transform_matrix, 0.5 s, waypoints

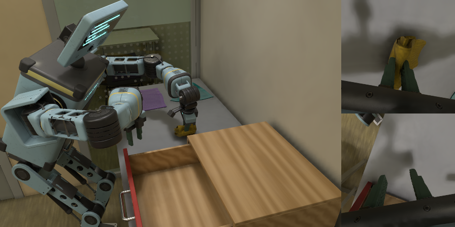R 366 -103 108, -1 0 -100, 51 86 0, 44. L 572 67 63, -10 28 -95, -30 90 30, 12. Base. Camera 637 -1071 793, -10 86 -50, 99 9 -5
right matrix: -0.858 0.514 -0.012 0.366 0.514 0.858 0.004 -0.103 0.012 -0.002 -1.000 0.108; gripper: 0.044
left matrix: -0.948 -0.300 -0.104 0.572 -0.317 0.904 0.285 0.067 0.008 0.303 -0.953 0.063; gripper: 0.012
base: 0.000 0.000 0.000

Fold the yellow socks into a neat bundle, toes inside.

right matrix: -0.858 0.514 -0.012 0.366 0.514 0.858 0.005 -0.102 0.013 -0.002 -1.000 0.108
left matrix: -0.948 -0.297 -0.114 0.586 -0.319 0.891 0.324 0.026 0.006 0.343 -0.939 0.038; gripper: 0.006
